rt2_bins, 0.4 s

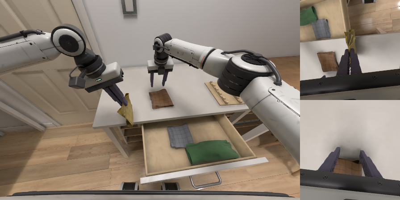R 650 -47 849, 18 2 -98, 14 -99 0, 63. L 428 115 926, 4 -30 -95, -13 95 -30, 4. Base. Head 0 48. Camera 149 0 1256, 67 0 -74, 0 -100 0

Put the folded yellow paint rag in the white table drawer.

0 128 128 128 128 128 128 130 95 80 128 134 129 129 249 128 128 128 128 128
